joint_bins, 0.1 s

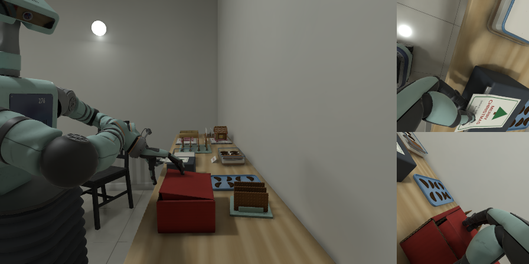R joints 73 29 -74 114 51 -111 120, 481 25 95, 30 -1 -95, 94 19 30, 78, tips 12 -3 104, 18 88 104, 4 86 105. L joints -7 75 -10 131 55 -40 -144, 431 302 79, 90 -44 -6, 7 0 100, 0, tips 13 -33 105, 18 -44 106, 4 -44 106. Torso joints 237. Base. Camera 567 -706 347, 2 99 -15, 100 -2 -1

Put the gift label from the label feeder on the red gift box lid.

127 127 127 127 125 129 128 228 128 128 128 128 127 128 128 127 128 128 128 128 128 128 128 128 0 129 122 125 128 132 126 128 130 127 128 128 128 128
